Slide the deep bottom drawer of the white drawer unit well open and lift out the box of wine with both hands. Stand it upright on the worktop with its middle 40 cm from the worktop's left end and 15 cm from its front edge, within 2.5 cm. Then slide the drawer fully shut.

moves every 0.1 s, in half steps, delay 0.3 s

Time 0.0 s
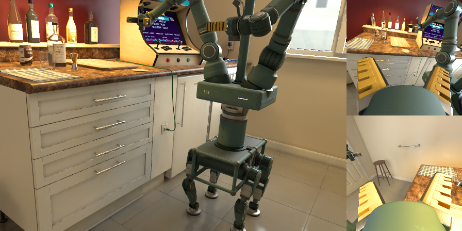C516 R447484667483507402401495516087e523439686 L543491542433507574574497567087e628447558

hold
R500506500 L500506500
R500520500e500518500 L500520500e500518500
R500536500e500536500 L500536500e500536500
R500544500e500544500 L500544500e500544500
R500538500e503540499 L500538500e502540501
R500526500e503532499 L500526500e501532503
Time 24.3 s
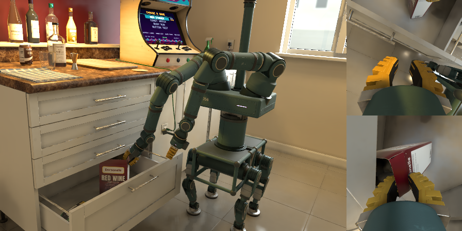C516 R443682618444583501583556502017e495562603 L506651580465593514531497595026e549526569

hold
hold
R502492501498502503500
R512490503497504501500
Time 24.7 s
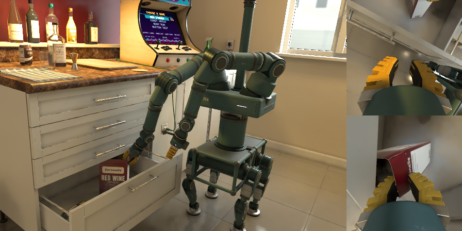C516 R443682618445583501583555502016e494562604 L506651580465593514531497595026e549526569

R529490506498508496500
R544488508497512493500
R552488510496514491500
R557490513497516489500
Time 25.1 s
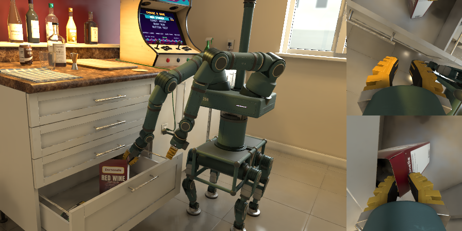C516 R444682618446584501584554502015e493560604 L505651580465593514531497595026e549526569

R562490513495518488500
R564490514497518486500
R564490514498518485500
R565480513497518486500
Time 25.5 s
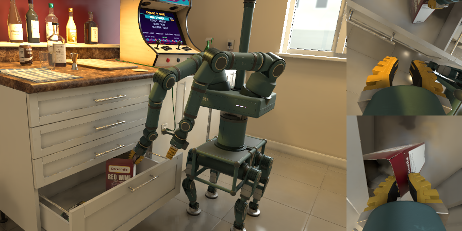C516 R453682620456589503589545494010e491556605 L505651580465593514531497595026e549526569

R568482515496518484500e476482521 L500500500
R566488514494516483500
R559490514493516484500
R562490513493518484500
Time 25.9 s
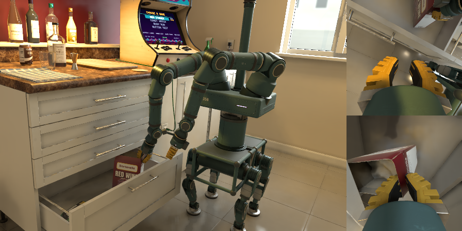C516 R466681623468594505593533482004e487551607 L505651580465593514531497595026e549526569

R565490516494518483500
R565492516493518484500
R559492514495516488500
R553492513499514495500
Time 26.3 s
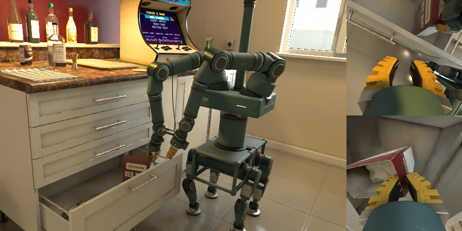C516 R478680626480598503594520471005e481548614 L505651580465593514531497595026e549526569

R543494509501512498500
R531494507500510500500
R516494500
R506496494
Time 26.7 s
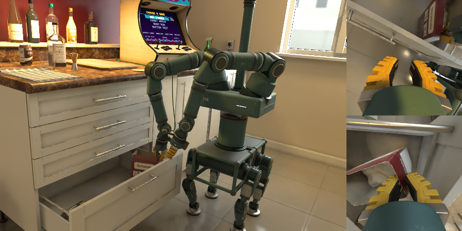C516 R489680629489599501592511461005e478549619 L505651580465593514531497595026e549526569

R501496494
hold
hold
R500490500500500500500
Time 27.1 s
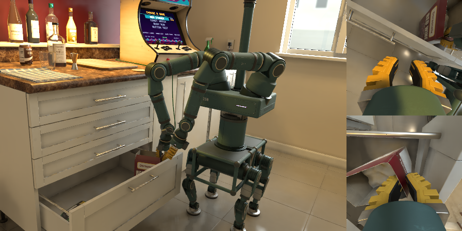C516 R493680629489599501590510458005e478550619 L505651580465593514531497595026e549526569

hold
hold
R502490501
R500490500500500500500
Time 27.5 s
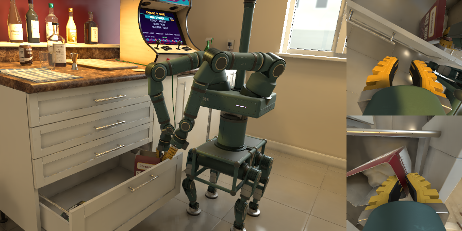C516 R492680628489599501591510459005e479550619 L505651580465593514531497595026e549526569

hold
hold
R502490501
R502490501500502500520
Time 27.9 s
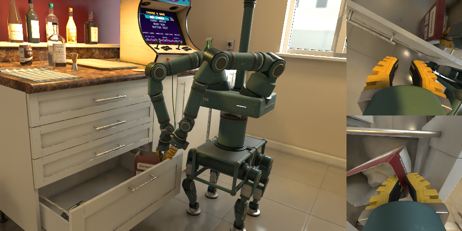C516 R492680628490599501591509460004e478550619 L505651580465593514531497595026e549526569

R502500501
hold
R499498502
hold
hold
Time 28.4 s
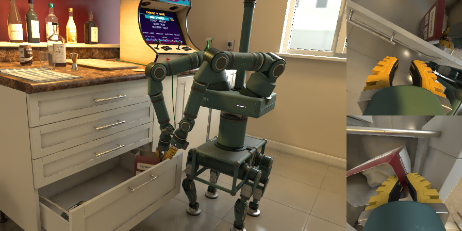C516 R493680628490600500591509460006e478550619 L506651580465593514531497595026e549526569

hold
R502488501501504503500
R505470503501506503500
R502460504
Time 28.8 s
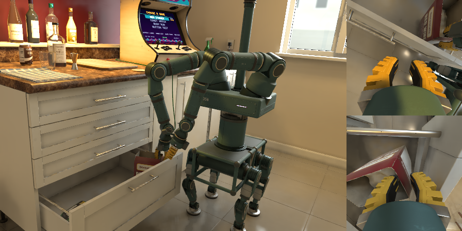C516 R492680628490600501591509459028e478550619 L506651580465593514531497595026e549526569

R497462505
R495474504
hold
R500498500
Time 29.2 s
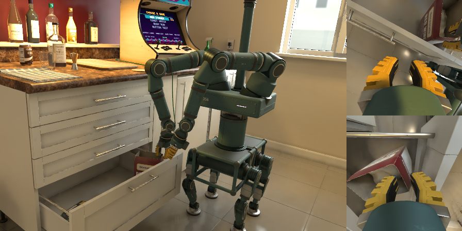C516 R493674629489599501590511457028e478545619 L505651580465593514531497595026e549526569

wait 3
R496500502500504500500
R494500506499508502500e500500500
R490502508498514503500e502502497
R488502512498520503500e502502497
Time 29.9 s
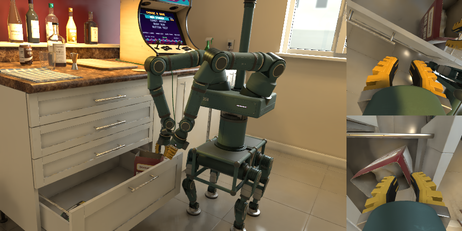C516 R493671629489599501590511457028e477542619 L505651580465593514531497595026e549526569

R485502514497526505500e501502498
R481500517498530508500e502502497
R480500518495534509500e502502497
R476500521493538508500e503502495
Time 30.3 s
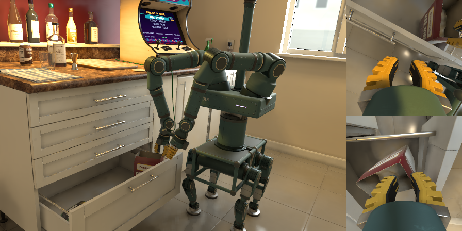C516 R491672631487599501585512448028e477542619 L506651580465593514531497595026e549526569

R472500523493542508500e503502495
R472500523492544509500e503504495
R472500523489544510500e503504495
R472498523488544509500e505508496
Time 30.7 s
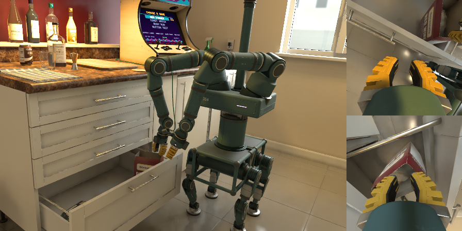C516 R486672635482598502569514428028e478543618 L505651580465593514531497595026e549526569

R473498521488546509500e503502495
R474496520488544509500e503502495
R474496520487542506500e503502495
R476494516485540505500e503502495
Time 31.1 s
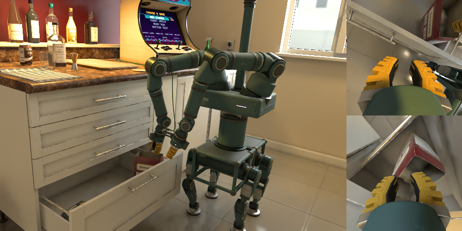C516 R480672640476597501541511409028e478544617 L505651580465593514531497595026e549526569

R479496516487536506500e503504495
R482496515488534505500e503502495
R483496513489530503500e505506496
R485496510491524504500e502500497
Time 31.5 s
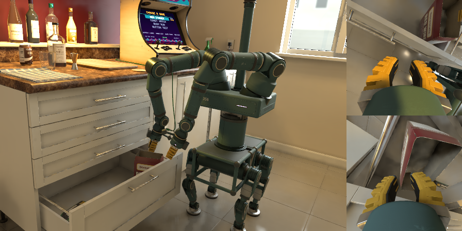C516 R475671644472596500510503401028e479545617 L505651580465593514531497595026e549526569

R489498507492518502500e502502497
R491498507495514501500e501502498
R496498502497508501500e501500498
R497498501
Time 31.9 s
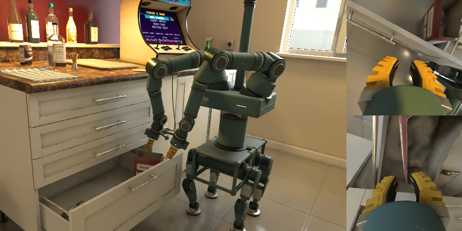C516 R471670647469595498489495401028e479545616 L505651580465593514531497595026e549526569

hold
R500500500
hold
hold
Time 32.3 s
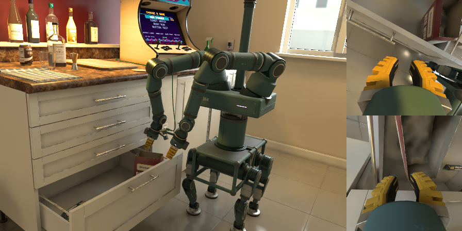C516 R470669647468595498482492402028e480545616 L505651580465593514531497595026e549526569

R499510495
R495524488500498500500
R490540489500496500500
R485552494
R486550501
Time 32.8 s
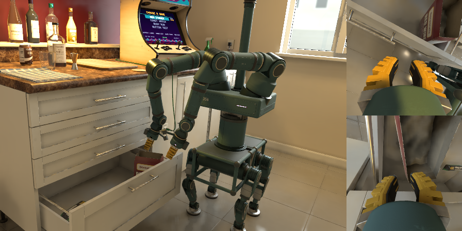C516 R470671647468595498482492402028e480546616 L506651580465593514531497595026e549526569

R488544505
R490534506
R491528504e505526508
R495518504
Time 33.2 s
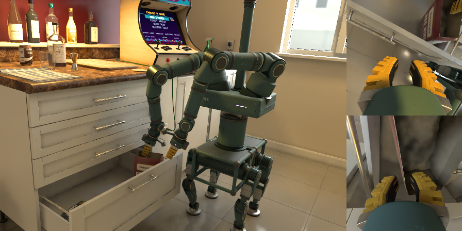C516 R467681646468595498483492402028e480554618 L505651580465593514531497595026e549526569

hold
hold
R500500500500500500472
hold
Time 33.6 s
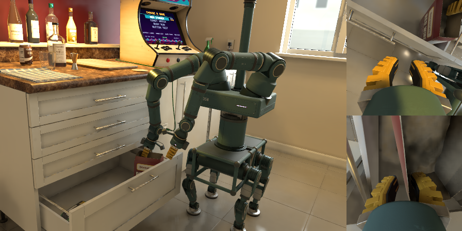C516 R465686647468595498483492402028e481560620 L505651580465593514531497595026e549526569

hold
hold
hold
hold
R509496501 L494506515500498500500
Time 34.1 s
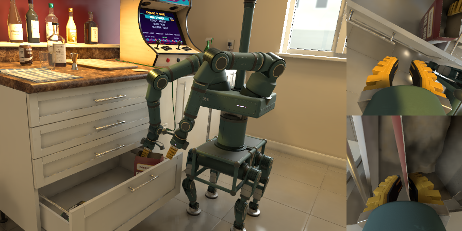C516 R465686646468595497484492402003e481560620 L505651580465593514531497595026e549526569

R519494500500498500500 L488514532500496500500
R525496496499496502500 L479522555498494499500
R526498492497494501500 L475526566498492499500e463522590
R525498494 L468530577498490499500e463526609
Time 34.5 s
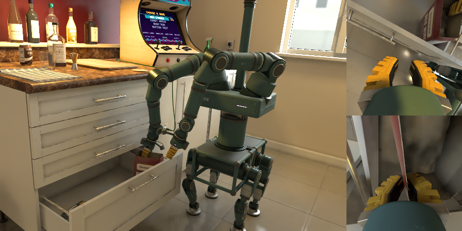C516 R465686647468595498483492402003e481560620 L505652581465593514530497595026e548526570

R525500494498496499500 L468532581498488499500e470530617
R519500495 L470536582498490499500e478540611
R511498497500496500500 L471538580498494499500e489542596
L473540577500496500500e497548580
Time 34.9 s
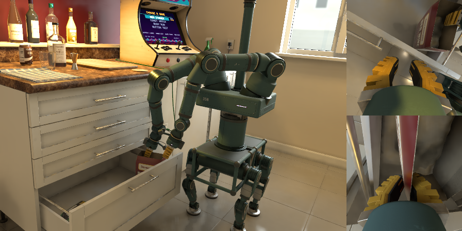C516 R470686647468595497485492401003e483561618 L500657595465593511525498597026e541531587

L479542571
L485532552
L491520534
L494510518
